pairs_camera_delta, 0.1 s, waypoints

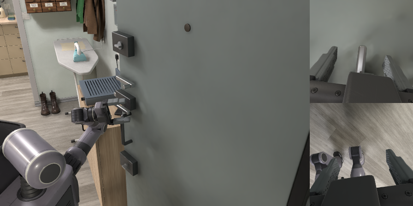R -201 607 811, -1 89 46, -25 45 -86, 94. L -129 33 1223, 99 -12 -8, 14 80 59, 92. Camera 1752, 1 -89 -46

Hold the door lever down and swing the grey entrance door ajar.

R: position x=+0 y=+0 z=+0 | L: position x=-51 y=-2 z=+0 rotation rx=+0.0 ry=+0.2 rz=+0.2 grip=+2
